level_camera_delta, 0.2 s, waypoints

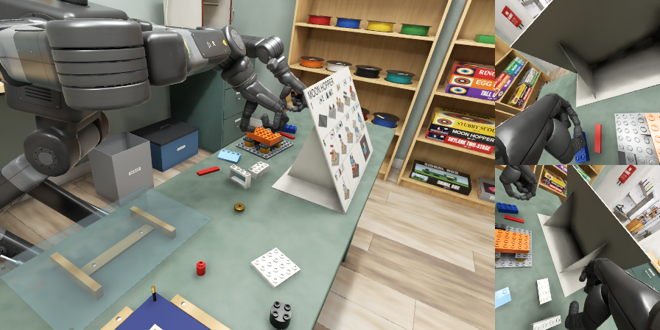R 59 276 658, 1 100 -1, 99 0 17, 24, tips 17 19 106, 16 74 108, 6 43 74, -10 40 66, -22 39 59. L 185 319 979, 0 100 0, -99 0 14, 0, tips 18 -38 107, 19 -51 108, 6 -43 74, -9 -40 66, -21 -39 59. Base. Camera 1173, 4 49 87, 100 -8 0

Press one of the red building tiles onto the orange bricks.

R500500500500500500499t500500500i500500500m500500499r500500500l501500499 L496504502500526500500t500498500i500500500m500500500r500500499l500500500
